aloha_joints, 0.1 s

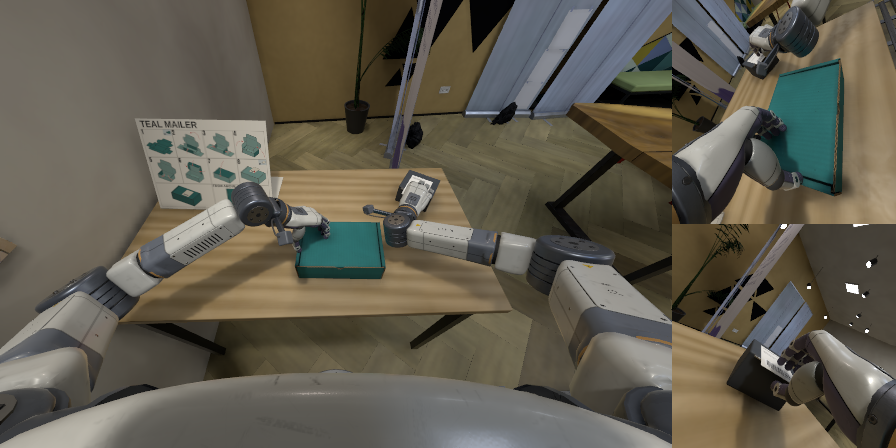R joints 57 36 -91 90 -21 -88 110, 668 -260 860, 61 -37 -70, 60 -36 72, 25, tips 15 27 124, 21 67 125, 4 67 125, -13 68 122, -27 70 109. L joints 42 40 -55 113 59 -65 4, 477 68 870, -6 -5 -100, -57 82 -1, 70, tips 15 -4 124, 21 -89 125, 4 -90 125, -13 -90 122, -28 -91 108. Torso joints 695. Base. Head 0 52. Camera 125 0 1400, 62 0 -79, 0 -100 0
[0.739, 0.695, -0.961, 1.971, 1.035, -1.134, 0.073, 0.73, 0.015, -0.004, 0.124, 0.021, -0.089, 0.125, 0.004, -0.090, 0.125, -0.013, -0.090, 0.122, -0.028, -0.091, 0.108, 0.995, 0.627, -1.594, 1.564, -0.369, -1.531, 1.915, 0.26, 0.015, 0.027, 0.124, 0.021, 0.067, 0.125, 0.004, 0.067, 0.125, -0.013, 0.068, 0.122, -0.027, 0.070, 0.109, 0.695, 0.000, 0.000, 0.000, 0.001, 0.907]

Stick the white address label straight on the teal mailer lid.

[0.736, 0.695, -0.962, 1.968, 1.035, -1.131, 0.072, 0.72, 0.015, -0.005, 0.124, 0.021, -0.089, 0.125, 0.004, -0.088, 0.125, -0.013, -0.090, 0.122, -0.028, -0.091, 0.108, 0.994, 0.626, -1.593, 1.566, -0.369, -1.534, 1.912, 0.26, 0.015, 0.027, 0.124, 0.021, 0.067, 0.125, 0.004, 0.067, 0.125, -0.013, 0.068, 0.122, -0.027, 0.070, 0.109, 0.695, 0.000, 0.000, 0.000, 0.001, 0.907]
